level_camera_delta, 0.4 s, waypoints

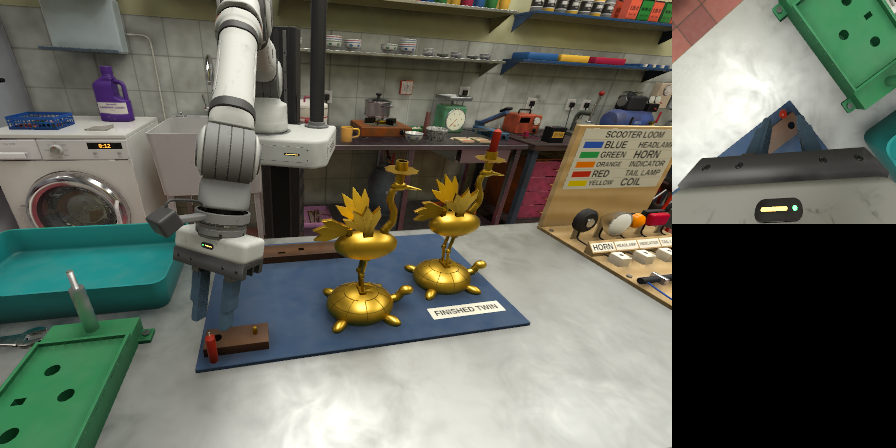R -157 323 336, -11 95 -28, -93 -1 36, 35. Camera 408, 2 45 89, 100 -5 0

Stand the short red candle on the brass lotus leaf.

R498532490500500499500
